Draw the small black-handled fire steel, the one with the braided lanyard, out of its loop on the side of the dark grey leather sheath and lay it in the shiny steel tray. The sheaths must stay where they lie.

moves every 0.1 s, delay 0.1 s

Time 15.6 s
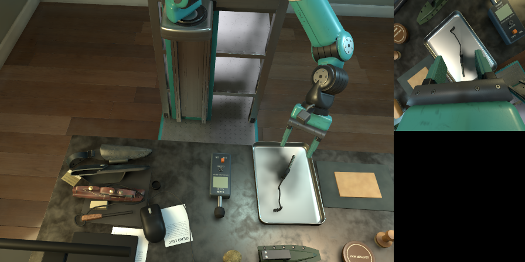C556 R566677361469577444412500548059e549589434

done
